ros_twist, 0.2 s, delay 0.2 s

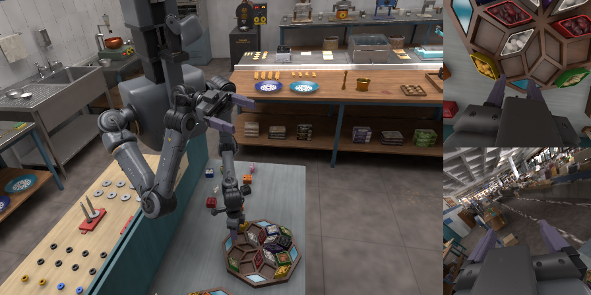R 501 -1 775, 95 30 -8, 27 -93 -26, 94. L 316 74 75, 0 0 -100, 63 -77 0, 45. Base. Camera 1066 -426 1143, -71 44 -55, 57 81 -8

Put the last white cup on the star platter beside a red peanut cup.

right_twist: {linear: {x: 0.000, y: 0.000, z: 0.000}, angular: {x: 0.00, y: 0.00, z: 0.00}}
right_gripper: {position: 0.094}
left_twist: {linear: {x: -0.003, y: 0.008, z: 0.002}, angular: {x: 0.00, y: 0.01, z: 0.03}}
left_gripper: {position: 0.045}
cmd_vel: {linear: {x: 0.000, y: 0.000}, angular: {z: 0.00}}
